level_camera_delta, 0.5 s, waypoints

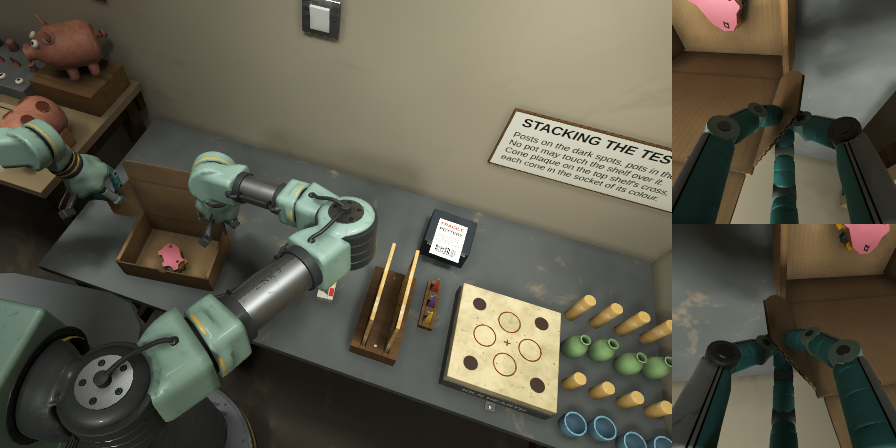R -214 854 569, -13 95 29, -74 -29 60, 0, tips 0 -7 146, 9 4 146, -5 2 145. L -464 854 617, 22 95 23, -92 28 -28, 0, tips 0 7 146, 9 -4 146, -5 -2 146. Base. Camera 1034, 5 84 55, 100 -6 0

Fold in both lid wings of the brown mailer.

R482499497499548498508t500515491i479489486m518490486 L514499490500452502509t500485491i480510487m520511486 B500500500
